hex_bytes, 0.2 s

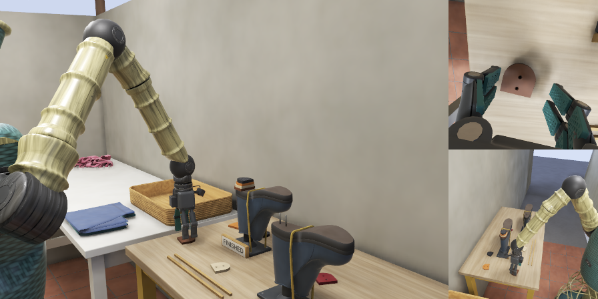R -151 524 1407, 0 100 0, 38 0 -92, 79. Base. Camera 566, -1 17 99, 100 3 0

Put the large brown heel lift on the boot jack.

7F57BD8477F97FC7DD4BA800800800
